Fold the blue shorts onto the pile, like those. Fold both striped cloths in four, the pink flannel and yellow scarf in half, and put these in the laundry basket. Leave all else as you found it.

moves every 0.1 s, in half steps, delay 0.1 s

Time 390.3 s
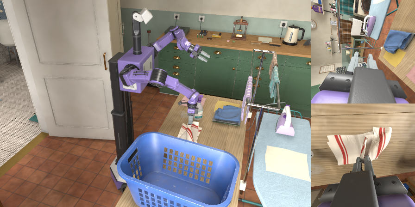C531 R562776634497599488478487403012e507670607 L598683707585543469460590514029e543662807

R520542575496500500500e552528564
R520552566496500500500e549538562
R517558554496502500500e541544554
R513558543496502500500e535546549
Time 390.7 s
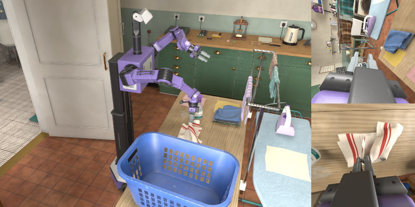C531 R566785647496599484478484404012e516676619 L598683707585543469460590514029e543662807

R509560533496500500500e527548541
R506562525496500500500e522546539
R505562518496500500500e517546534
R503558512496502500500e514546531
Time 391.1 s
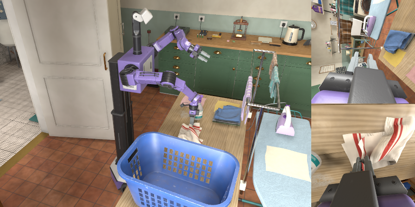C531 R567796653495598481477480405012e521685626 L598683707585543469460590514029e543662807

R503540508e506532516
R501518503
hold
hold
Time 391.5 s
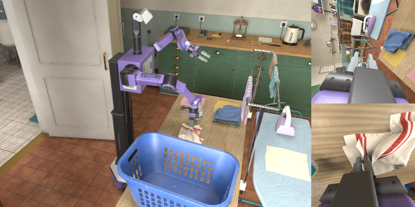C531 R568801654495598480477479405012e522689629 L598683707585543469460590514029e543662807

hold
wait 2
R498500499
hold
hold
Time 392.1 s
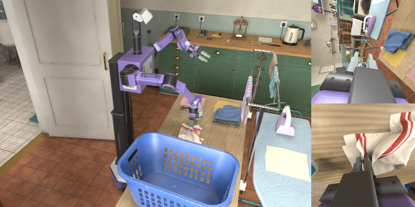C531 R567801654495598480477479405012e522689629 L598683707585543469460590514029e543662807

hold
hold
R500470496503500499500
R497442492505500498500
R496422485505500498500
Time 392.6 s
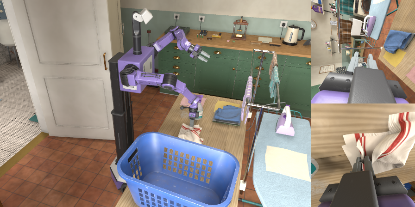C531 R567798653496598481477480405012e521688628 L598683707585543469460590514029e543662807

R492424479507500499500e475444458
R491424472507500499500e470450451
R487426466507500499500e463452446
R485428451506500501500e456454442
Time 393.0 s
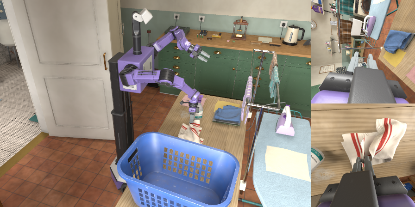C531 R566782648497599486477485404012e515674618 L598683707585543469460591514029e543662807

R481430441507500499500
R479438431507500499500
R475446425507500499500
R473460415509500500500e432486431
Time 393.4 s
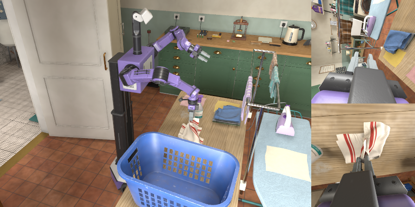C531 R563771638498599490477490403012e507668609 L598683707585543469460591514029e543662807

R472468408509500500500e427498429
R470476403507500499500e424506432
R468482397507500499500
R466494396507502499500
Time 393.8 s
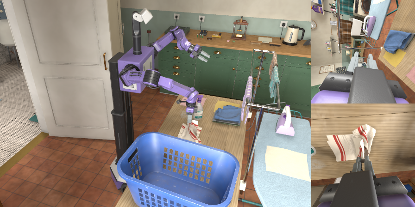C531 R556765618499600496477496403013e490667593 L598683706585543469460590514029e543662807

R468504397507502499500
R471520401507500499500e440532459
R471534405507500499500e446538464
R471544410507500499500e456542471
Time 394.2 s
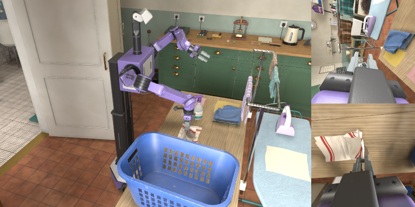C531 R551767601500600501477501403013e481670587 L597683707585543469460591514029e543662807

R474550418507500499500e466540478
R477556426508500497500
R481562436508500497500
R484570444505500498500
